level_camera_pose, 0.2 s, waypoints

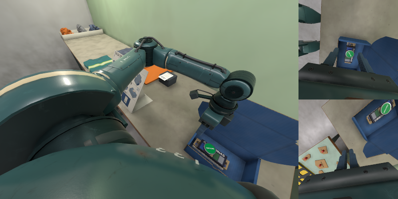R 474 296 -11, 0 100 0, -37 0 93, 9. L 220 365 200, -1 100 0, 74 0 67, 60. Base. Head 48 46. Camera 557, 0 72 69, 100 0 0
R618574247500600500463500593009 L555591300499600500574500567060 B500500500 E500500

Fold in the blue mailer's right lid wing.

R618574247500600500463500593010 L555591300499600500574501567060 B512481531
